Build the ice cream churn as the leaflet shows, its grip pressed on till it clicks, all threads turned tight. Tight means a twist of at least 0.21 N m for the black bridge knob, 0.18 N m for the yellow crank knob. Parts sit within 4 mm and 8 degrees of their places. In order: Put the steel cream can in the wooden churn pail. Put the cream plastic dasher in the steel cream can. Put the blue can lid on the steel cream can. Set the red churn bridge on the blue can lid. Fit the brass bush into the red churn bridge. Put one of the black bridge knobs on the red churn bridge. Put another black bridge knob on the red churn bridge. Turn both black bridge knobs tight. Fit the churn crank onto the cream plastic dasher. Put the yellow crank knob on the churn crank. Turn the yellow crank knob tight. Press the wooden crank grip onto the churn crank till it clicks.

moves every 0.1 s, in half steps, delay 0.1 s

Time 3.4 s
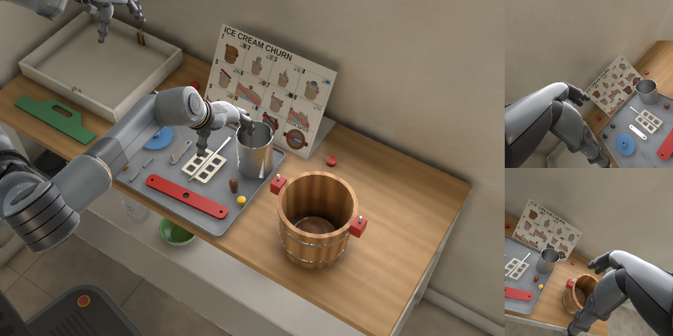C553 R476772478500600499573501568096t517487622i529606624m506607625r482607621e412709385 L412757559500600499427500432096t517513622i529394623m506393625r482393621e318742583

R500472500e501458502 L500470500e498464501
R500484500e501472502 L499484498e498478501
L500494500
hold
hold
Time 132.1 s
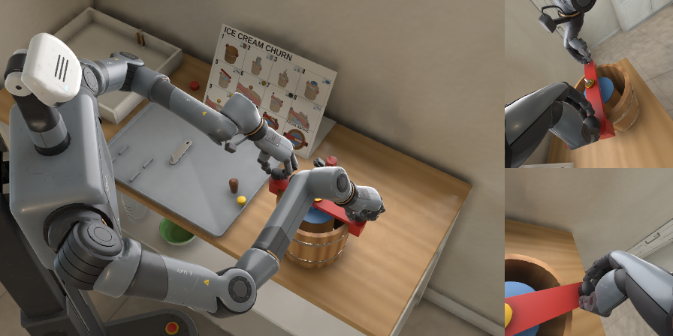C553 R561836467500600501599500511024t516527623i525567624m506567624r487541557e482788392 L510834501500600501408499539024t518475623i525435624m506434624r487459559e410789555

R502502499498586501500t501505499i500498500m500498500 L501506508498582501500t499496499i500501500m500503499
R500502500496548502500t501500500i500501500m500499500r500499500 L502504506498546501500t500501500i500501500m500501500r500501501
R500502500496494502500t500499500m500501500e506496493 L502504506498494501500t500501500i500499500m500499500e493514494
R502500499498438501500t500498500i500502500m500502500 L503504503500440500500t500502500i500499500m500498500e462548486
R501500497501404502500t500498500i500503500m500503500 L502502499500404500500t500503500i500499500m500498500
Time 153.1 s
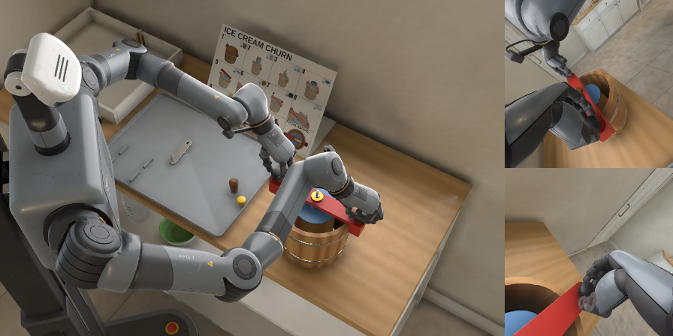C553 R562837467500600501596500471025t516525623i525566624m506566624r487540558e485782400 L510834501500600501429499571024t518475623i525435624m506434624r487459558e415783558

R501500502498496501500t500499500r500499501 L502506506500494500500i500499500m500499500r500501501
R502500499500444500500t501498500i500502500m500502500 L503506503500442500500t499502500i500499500m500499500
R501500497501408502500t501498500i500503500m500502500 L501504502500410500500t499502500i500499500m500498500
R498500496501394502500t500498500m500503500e513490401 L499498498501396497500t500503500i500499500m500497500e460564471
R499500498500390500500 L501496497501392497500t500503500i500499500m500497500
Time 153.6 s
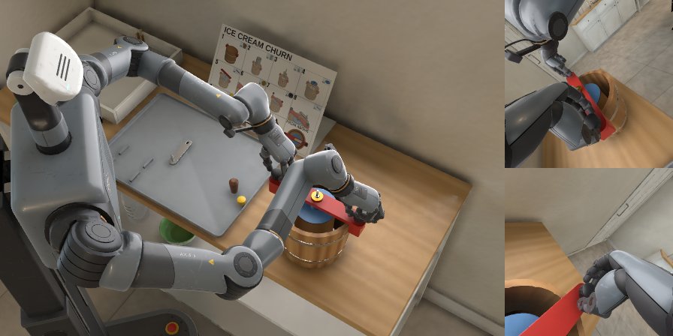C553 R562837468500600500599500489030t517522624i526569624m506568624r487540559e485782395 L510835502499600500418499557029t518477623i525431625m506432624r487459558e412784558

R499500498500392500500 L504496498501394497500t500501500
R502500499502400499500i500501500m500501500r500500503 L504498498501400497500
R502498499503410501500t500499500m500502501r500500505 L502500499501410497500i500498500m500498500r500500504
R502500499501418502500i500502501r500500505 L500498500501418497500i500497500r500501506
R502498499500422500500t501505500i500498501m500497500r500500506 L500498500502424499500t499496500i500504500m500504500r500501508e538530441
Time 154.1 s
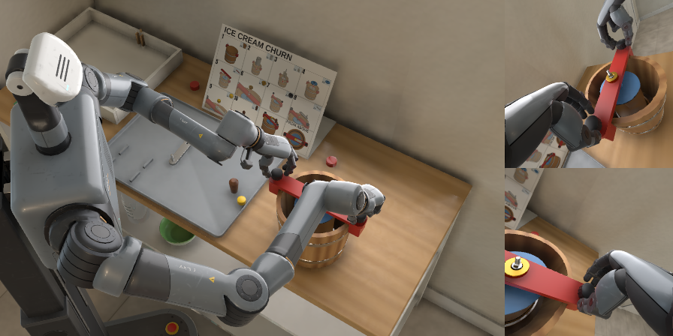C553 R561837468500600500567500575033t516521624i526571624m506571624r487540561e488775381 L511835502500600500406500467033t518479623i526430625m506429624r487459559e412803542

R498498501500426500500t501506500i500497501m500495500 L500500500502428499500t499495500
R498498501501430502500i499495500m500494500 L502500499500430500500
R497500503503434501500t500499500i499494500m500495500 L502500499500436500500t500501500i500504500m500505500
R497500503503458501500t500504499i500498499m500500499r500500499 L502500499501460502500t501497500i500501500m500501500r500499500
Rt500508498i500497499m500499499r500500498 Lt501492498i500502499m500502499r500500498
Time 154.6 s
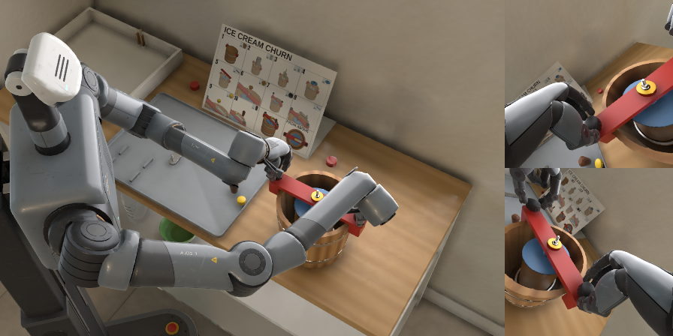C553 R562837467501600500505500600027t517524624i525567625m506566625r487540567e491770396 L511835502501600500446500416027t516477624i525434625m506433625r487460567e421810526

R498500501t500513497i500497498m500498498r500500497 L498500501t501489498i500503499m500503498r500500497
Rt500511498r500500497 Lr500500497
R499498503498504501500t500511498i500495499m500497499r500500497 L501500502502504499500t501493499m500503499r500500497
R502498504498528501500t501510498r500500497 L501500502500528500500i500504499m500504499r500500497e488492533
R503498503498554501500r500500497 L499500503500554500500r500500497
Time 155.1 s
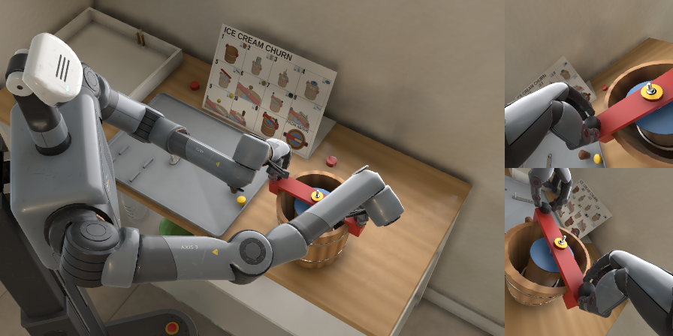C553 R562837467500600500500500600025t517525623i525566624m506566624r487540563e491769399 L511835502500600500451500413025t516475623i525435624m506433624r487460563e422810524

R501498502500568500500t501511498r500500497 L498500501500566500500t500491498r500500497
R501500502500572500500e488514436 L498502501498572501500t499489498i500504499m500504499r500500497
R501500502500576500500r500501497e485528459 L499502503498576501500
R501498502500580500500 L499502503500580500500t499490498r500499498
R503498501500588500500 L497504503500588500500
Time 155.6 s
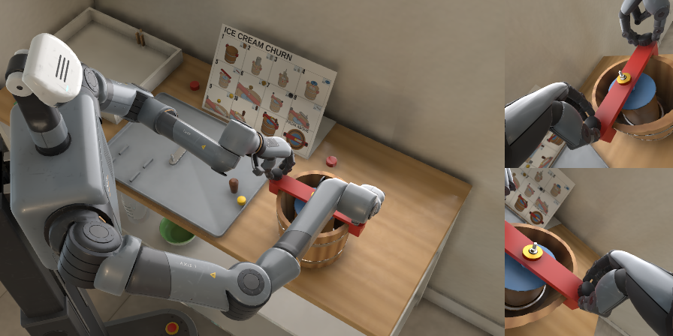C553 R561837467499600499550501586024t517525624i525566624m506566624r487540560e489774383 L511835502500600500414500449024t517475624i525436624m506434624r487460559e414804540

R503500501499596498500t503510498m500496499r500501499 L498504505499596503500
R503500501499604498500 L498506505499602503500r500499499
R503502501498610501500 L498506505498606501500
R503502501498610501500r500501499 L499506507498606501500
R501502502498606501500t502509498m500497499 L499508509499604503500t499491498r500499499
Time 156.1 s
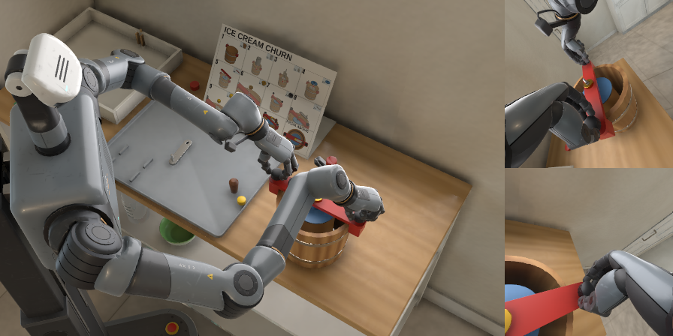C553 R562837467500600501600500507024t517525624i525566625m506566624r487542557e485782390 L510834501500600501409499542024t517475624i525436624m506434624r487458557e411788556

R500502500496578502500t501504499i500498499m500499499 L501506508498576501500t499496499i500502499m500502499
R500502500496538502500t500499500i500501500m500501500r500499501 L500506506498536501500t500501500i500501500m500500501r500501500
R500502500498482501500t500499500 L502506506500482500500t500501500i500499500m500499500r500501501e484526492
R500500500500430500500t500498500i500502500m500502500e513506421 L502506504500432500500t500502500i500499500m500498500e457550485
R499500498500400500500t500498500i500502500m500502500 L500502500500402500500t500502500i500499500m500498500
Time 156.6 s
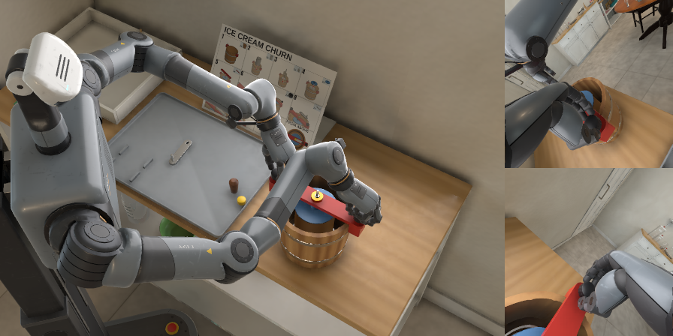C553 R562837468500600500592500460027t516524624i525567624m506567624r487542557e483783404 L510834502500600500438500579027t517476624i525433625m506433625r487458557e416781559

R499500498500390500500t500496500i500504500m500504500 L501498497499390498500t500504500i500498500m500496500
R500500500500392500500e511478422 L504498498501390497500t500503500
R500498500502396499500i500503500r500500501 L503498501501396497500i500498500
R502498499503402501500t501500500r500499505 L503498501501402497500i500498500r500501504
R502500499503412501500t500501500m500501500r500499505 L502498499501412497500t499500500i500498500m500499500r500501505
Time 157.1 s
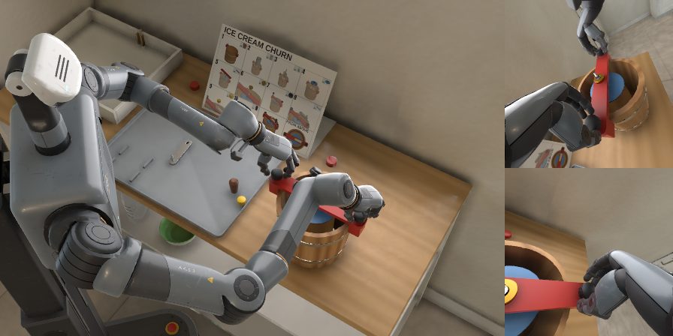C553 R561837468500600499585500553035t517520624i526571625m506571624r487541558e487779383 L510835502499600500400499496034t517480624i526430625m506429624r487458557e409799548

R502498499503420501500r500499506e520460518 L501498497502420499500i500498500r500502506
R500498500500424500500t500506500i500496500m500496500r500500505 L499498498502426499500t499494500i500505500m500504500r500500506
R500498500500428500500r500500504 L500498500502430499500i500505500
R499500503501432502500t500506500i500496500m500496500 L500498500500432500500t500495500m500505500e541516442
R497500503503440501500t500500499i500496500m500496500 L500498500500440500500t501500500i500504500m500505500r500500501
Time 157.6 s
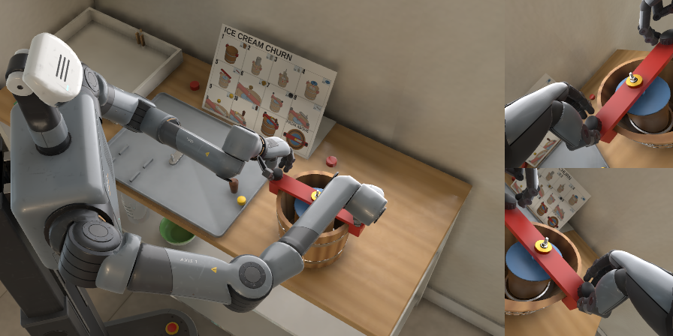C553 R561837467500600499532501595031t517523624i526571625m506570624r487540565e490771388 L511835502500600500425500434031t516478624i526431625m506430624r487460565e417809530

R495500504503464501500t500501499i500498500m500499500 L503500501502466499500t501497500i500501500m500501500
R499498503500496500500t500506499r500500499 L503502501500498500500t501493498i500502499m500501499r500500499
R502498499497534499500t500511498i500498499m500499499r500500497 L500502500500532500500t501488498i500503499m500502499r500500497
R502498499498560501500t500513498i500497499m500497499 L498500501500556500500i500503499
R501498502500568500500r500500497 L498500501501568502500t501489498i500504499m500504499r500500497
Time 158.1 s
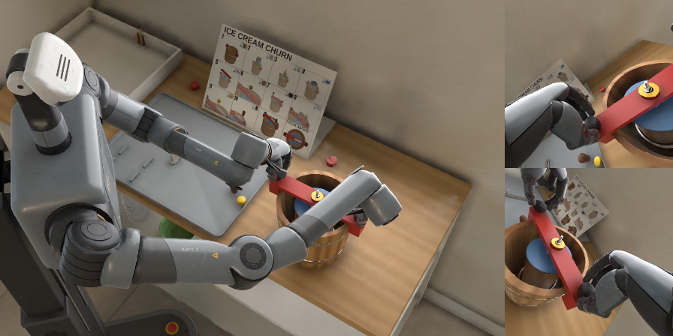C553 R562837467501600500510500600026t518524624i525566624m506567624r487540566e491770394 L511835502500600500443500418025t516476623i525435624m506434624r487459565e421810526

R502500504500572500500i500495499m500495499r500500497e491518447 L499502503500574500500r500500497e463472567
R502500504501576502500r500500497e483532466 L499504503500576500500
R502498504501582502500t502511498r500500497 L499504503498580501500r500500497
R503500501500590500500r500500497 L499504503498590501500t499490498r500500497
R503500501498598501500 L500504504500598500500
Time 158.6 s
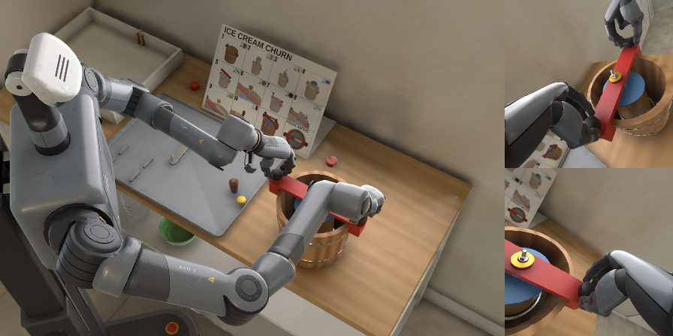C553 R561837467499600500571500571025t516525624i525566624m506566624r487540561e488776382 L511835502500600500404500472024t517475624i525435624m506434624r487460561e411803543

R503500501498604501500r500501498 L498506505500602500500r500499497
R503502501498608501500 L498506505499606503500
R503502501498610501500 L499508507499606503500
R501502502496604502500t502509498i500497499m500496499r500501499 L501508508498600501500t499492498i500503499m500503499r500499499e545446520
R500502500496572502500t501503500i500499500m500499500r500500499 L500506506498570501500t500497500i500501500m500501500r500500501
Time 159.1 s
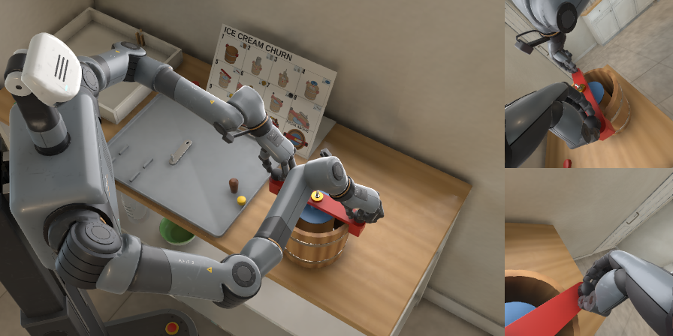C553 R562837467500600501599500483024t517526624i525566624m506566624r487541558e484784397 L510834501500600501421499562024t517474624i525435624m506434624r487459557e413784558

Rt500499500i500501500m500501500r500499500 L502506506t500501500i500499500m500499500
R500502500498472501500i500501500m500501500r500499501e508500466 L503506503498472501500t500502500m500499500r500501501e479526491
R502502499500422500500t500498500i500502500m500502500 L503506501500422500500t499502500i500499500m500498500e454552483
R501500497500396500500t500498500i500503500m500502500 L501502497500398500500t500502500i500499500m500498500
R498498496500390500500t500496500i500504500m500504500r500500501 L500496496501392497500t500503500i500498500m500496500
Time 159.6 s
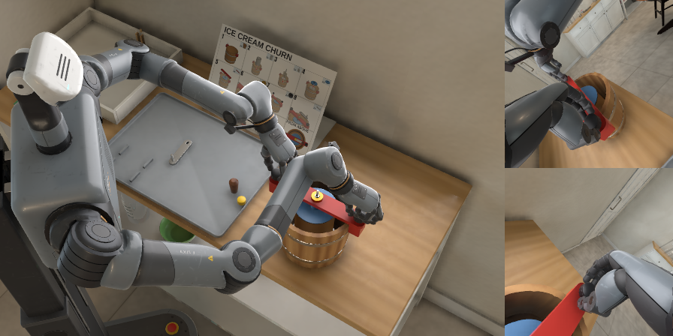C553 R562837468501600500598499479028t517524624i525568624m506568625r487541558e484783398 L510835502499600500424499565028t517476624i525432624m506432624r487459558e413786557

R498500496500392500500t500497499m500504500r500500504 L501496497501392497500t500503500
R499500498501394502500t500498499i500502500r500499506e515466448 L502498499501396497500i500498500r500500501
R502500499501402502500t500500499i500501500r500499506 L503498501501404497500t500501500i500498500r500501504
R504500498503414501500t500501500i500501500r500500504 L503498501501414497500r500501506
R500500500503422501500i500499500m500499500r500500503e518462518 L502498499502422499500t500497500i500501500r500500508
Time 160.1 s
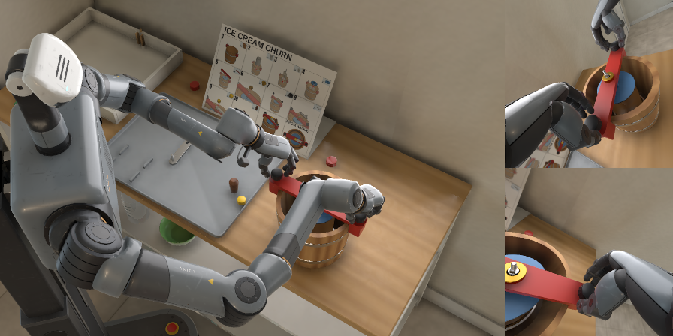C553 R561837468500600499572501570036t517520623i526572624m506573625r487540564e488777382 L511835502500600499403500474034t517479624i526429624m506428624r487459559e410804542

R500498500500426500500t500505500i500496500m500495500 L499498498502428499500t500494500i500504500m500504500
R500498500500428500500r500500501 L499498498502430499500r500500503
R498500501501432502500t500504500i500496500m500495500 L500500500500432500500t500500499i500504500m500504500
R496500502503444501500t500499500i500496500m500495500 L503500501500446500500i500504500m500504500e535506453
R495500504503470501500t499500500i500501500m500499500 L503502501501472502500t501498499i500499500m500499500
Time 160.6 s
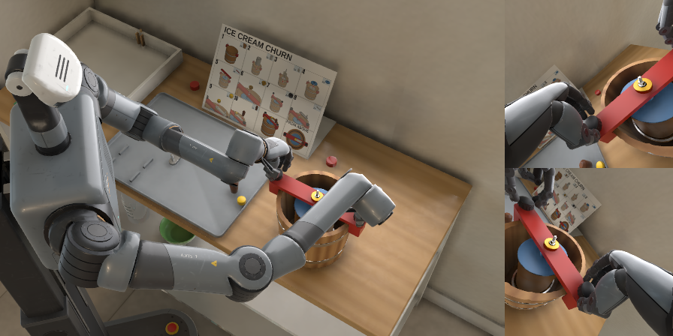C553 R562837467500600499512501599028t517523624i525568624m506568625r487540567e491770394 L511835502501600500442500419028t516477624i525432624m506432624r487460567e419811525

R499500503498506501500t500504499i500499500m500499499r500500499 L500500500503506501500t501493500i500501500m500501500r500500499
R502498499498540501500t500510498i500498499m500498498r500500497 L497500499501540502500t501488499i500502499m500502499r500500497
R501498497500560500500t501512498i500496499m500497498 L497500499500560500500t501487498i500504499m500504499
R498498501500570500500m500497499r500500497 L498502501500568500500r500500497
R500498504498574501500i500495499m500495499r500500497e487524449 L499502503500574500500t500489498i500503500m500505499r500500497e461474568
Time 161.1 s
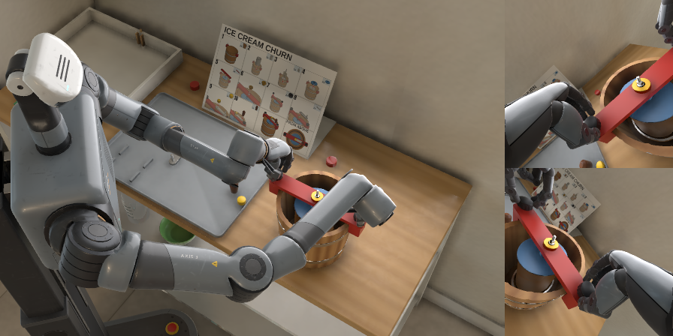C553 R562837467500600500518500598025t516524623i525567624m506565624r487540565e490771389 L511835502500600500436500423024t518475624i525435624m506433624r487460565e418810528

R500500504500576500500r500500497 L500502504498578501500r500500497
R502498504502582499500t502509498i500494499r500500497 L500504504498582501500i500503499r500500497
R502500504500592500500r500500497 L500504504501590502500t499489497r500500497
R502500504498600501500 L500506504501598502500
R502500504498606501500r500501498 L498506505498606501500r500499498
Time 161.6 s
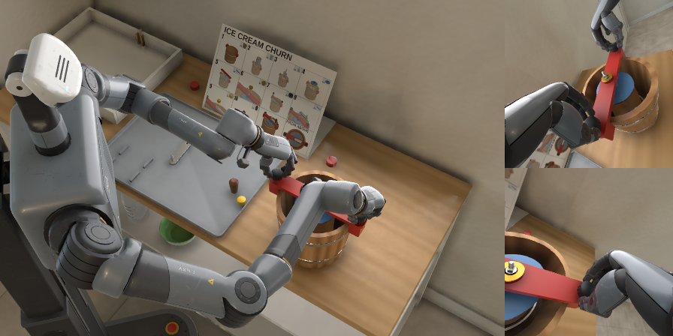C553 R561837467499600500584501555024t516525623i525567624m506565624r487540560e487778382 L511835501500600501400500492024t518474624i525435624m506434624r487460560e409801545

R502502504497610499500 L499506507498608501500
R501502502497608499500 L501508508498606501500
R501502502498598501500t502507499i500497499m500497499 L501508508498596501500t499493499i500502500m500503499
R501502502498562501500t501502500i500499500m500499500 L502506506498562501500t500498500i500501500m500501500
R501502502496518502500t500499500i500501500m500501500 L502506506498516501500t500501500i500499500m500499500
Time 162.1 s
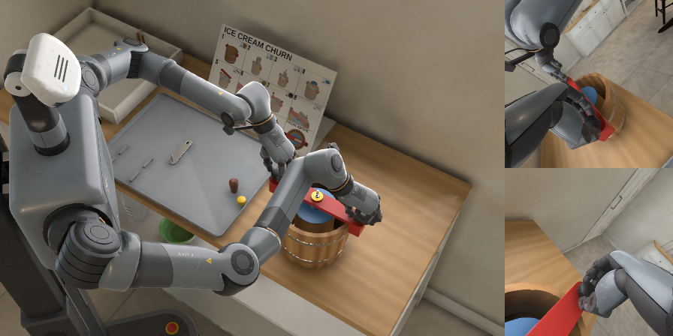C553 R562837467500600501593500463024t516525623i525566624m506565624r487541558e483783403 L510834501501600501436500577024t518474623i525435624m506433624r487459558e415783558

R501500502498460501500t500499500i500502500m500502500 L504506505501460502500t499502500
R503500501500416500500t500498500i500502500m500502500e512506410 L503506503500418500500t499502500i500498500m500498500e458538492
R502500499500394500500t500498500i500503500m500502500 L501500497499396498500t499503500i500499500m500498500
R499498498500390500500t500496500i500503500m500503500 L500496496499390498500t500503500i500498500m500496500
R499498498502392499500e512474430 L502496499501392497500m500497500
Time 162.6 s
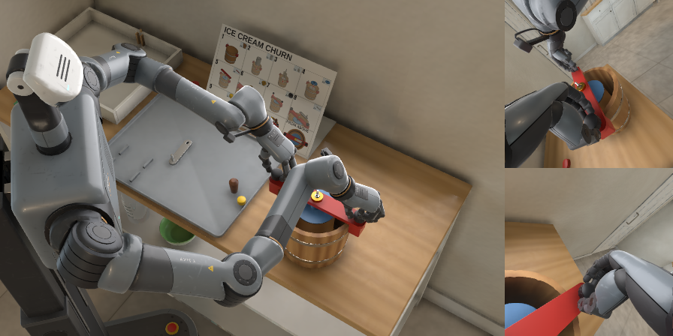C553 R562837468500600500600500504030t516522624i526569625m506568624r487541558e485783392 L510835502499600500411499545029t518477624i526431624m506431624r487459558e410789556

R500498500502396499500t500499500i500502500m500503500r500499503 L503498501501398497500r500501502
R502498499502406499500t501501500m500503500r500499506 L504498498501408497500t499500500i500499500m500499500r500501505
R504500498503416501500 L502498499501416497500t499500500i500498500m500499500r500501506
R502498499501422502500t501504500i500498500m500498500r500500506e516464524 L502498499502422499500t499497500i500501500m500502500r500500507
R500498500500428500500t500506500i500495500m500495500 L500498500502426499500t500494500i500504500m500505500
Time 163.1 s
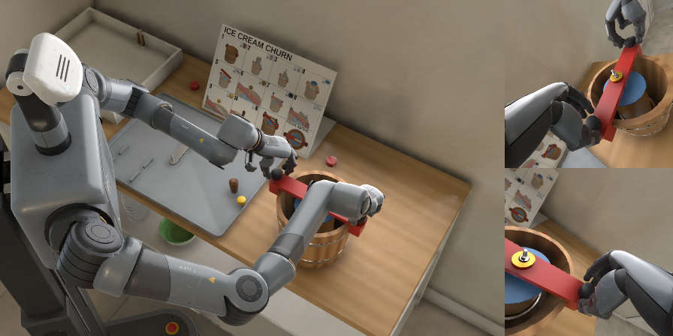C553 R561837467500600500558500582035t516521624i526572625m506572624r487540563e488775382 L511835502500600499409500458034t517479624i526429624m506428624r487460562e412805539

R499498503502432499500 L500498500502430499500e541518442
R499500503500432500500t500499500i500495500m500495500 L500498500502434499500t500500499i500504500m500505500
R497500503501448502500t500502500i500501500m500501500 L502500499500450500500t500501500i500504500m500504500
R497500503501476502500t500506499i500499500m500499500r500500499 L503500501500476500500t501495499i500501500m500501500r500500499
Rt501511498i500498499m500498499r500500497 Lt501490499i500501500m500502499r500500497
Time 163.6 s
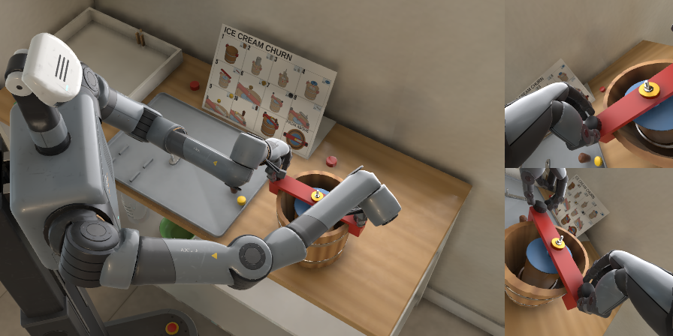C553 R561837467500600500501500600028t517522624i525567625m506567624r487540567e490769399 L511835502500600500450500414027t516477623i525434624m506433625r487460567e422810524

Rt501513497i500496499m500496498 Lt501492499i500499500m500500499
Rt500513497i500495499m500496499r500500497 Lt501493499m500501499r500500497
R502498504498518501500m500495498r500500497 L501502502500518500500i500501499m500503498r500500497
R503496503498546501500t501510498r500500497 L501502502500546500500m500504499r500500497
R503496501499564498500t501511498r500500497e501508415 L499502503501562502500t501492498r500500497
